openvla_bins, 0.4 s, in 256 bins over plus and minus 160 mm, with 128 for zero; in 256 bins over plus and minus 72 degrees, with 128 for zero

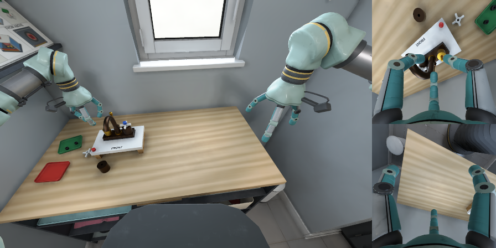R 277 -8 453, 0 73 69, -100 1 -1, 142, tips 0 -82 147, 71 41 147, -71 41 147. L -412 -23 595, 4 72 69, -100 4 2, 43, tips 0 30 146, 25 -15 146, -26 -15 147. Base. Camera 628, 0 -72 -69

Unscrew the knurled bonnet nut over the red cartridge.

129 128 128 128 128 128 255 128 128 128 128 128 128 128 128 128 127 144 168 128 127 128 78 128 128 128 128 128 128 128 128 128 128 128 128
